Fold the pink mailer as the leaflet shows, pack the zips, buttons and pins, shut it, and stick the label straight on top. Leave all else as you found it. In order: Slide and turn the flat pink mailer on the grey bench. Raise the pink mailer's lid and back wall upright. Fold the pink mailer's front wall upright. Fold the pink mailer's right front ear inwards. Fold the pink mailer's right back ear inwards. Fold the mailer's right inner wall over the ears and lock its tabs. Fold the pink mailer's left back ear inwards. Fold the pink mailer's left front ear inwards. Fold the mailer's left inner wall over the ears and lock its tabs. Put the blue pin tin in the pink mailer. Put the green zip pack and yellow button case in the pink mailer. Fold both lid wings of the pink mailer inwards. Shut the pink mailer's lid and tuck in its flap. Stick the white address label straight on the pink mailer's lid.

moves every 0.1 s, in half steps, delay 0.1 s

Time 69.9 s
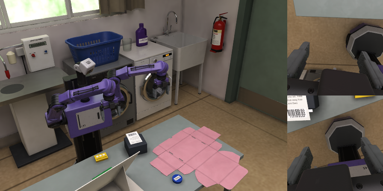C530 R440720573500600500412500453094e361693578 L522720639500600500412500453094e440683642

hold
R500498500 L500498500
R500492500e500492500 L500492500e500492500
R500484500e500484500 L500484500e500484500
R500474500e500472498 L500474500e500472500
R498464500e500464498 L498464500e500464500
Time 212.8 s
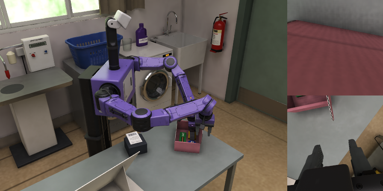C530 R571715520504598518598500481051e490663482 L572770587507600499482501402085e538662645

hold
R502502498500500500500
hold
hold
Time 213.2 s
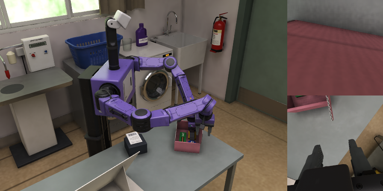C530 R571715520504598518598499481051e490664482 L572771586507600499482501402085e538663645

hold
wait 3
L502500498
hold
hold
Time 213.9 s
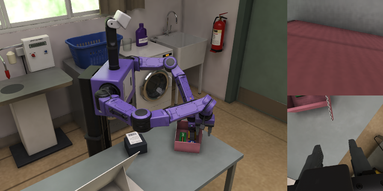C530 R571715520504598518598499481051e490664482 L572771586507600499482501402085e538663645

L500500500
hold
hold
L490448502
L480396504
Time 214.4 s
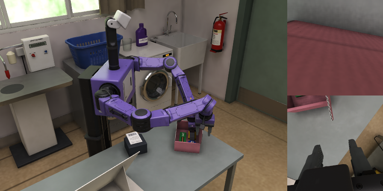C530 R571715520504598518598499481051e490664482 L572770586507600499482501402085e538662645

L475358506e489398543
L474352512500504502497
L478364528498516502496
L485382553498530500500
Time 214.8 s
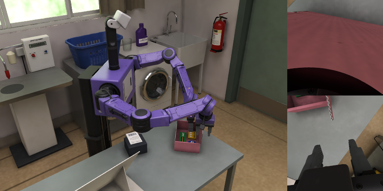C530 R571715520504598519598499481051e490664482 L568747588508600499479500402081e536646653

L491404586496552499497e475452625
L493420616495572497500e466476657
L496434638495588497497e456500676
L502440645495596495500e443520675
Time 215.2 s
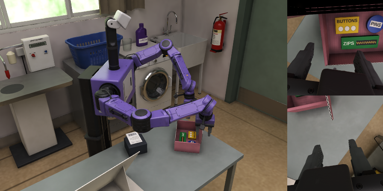C530 R571715519504598519598500481051e490664482 L567735601508600494453499412075e533639668

L521442631495602495497e443532648
L543444607495604495500e455540609
L572444574495606495497
L595446548495608495500
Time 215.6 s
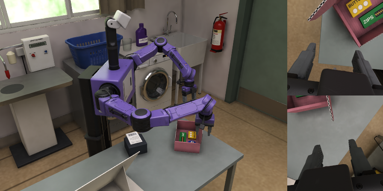C530 R571715520504598518598499481051e490664482 L571725621506599487414498450069e524643693

L611446530493610495497
L612448522493606495500
R500500500 L581460515493578495497
L544478506
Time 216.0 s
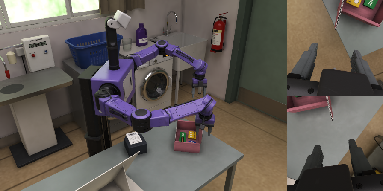C530 R571715520504598518598499481051e490664482 L588717626498598482400499506063e526648692

L517490502500518498497
hold
L502498500500500498497
Le501508504
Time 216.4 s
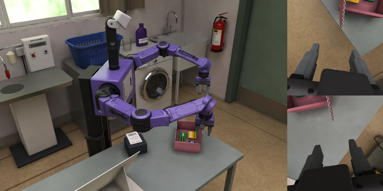C530 R571715520504598518598499481051e490664482 L591715626497598481402500519057e529649689

L500500500500500500497
L500500500500500500500
L498500502500500500497
hold
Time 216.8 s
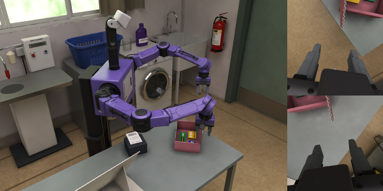C530 R571715520504598518598499481051e490664482 L592715626497598481402500519051e529650689

hold
R509506541500500502494 L489506459500492502494
R518516578501500504489 L479516423500484502490
R520532596 L475532405501480504500
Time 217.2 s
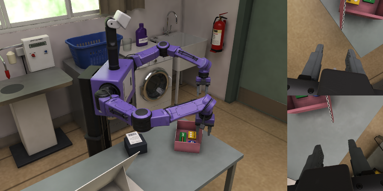C530 R572715523504598519598500481040e490664483 L591715624497598481401500517041e529650689

R517550586e538520543 L479550415500482502500
R512568561e525534531 L484568438e513510468
R507578541e517540521 L489576459e519532473
R503560522 L493560479
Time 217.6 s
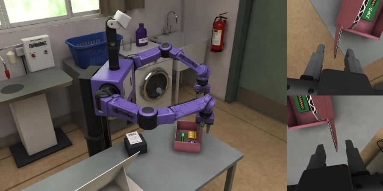C530 R575725536502598519598502481040e497668491 L587725610497598481400499508041e533650680

R500536510500500500460 L498536490500500500460
L499514496
hold
hold
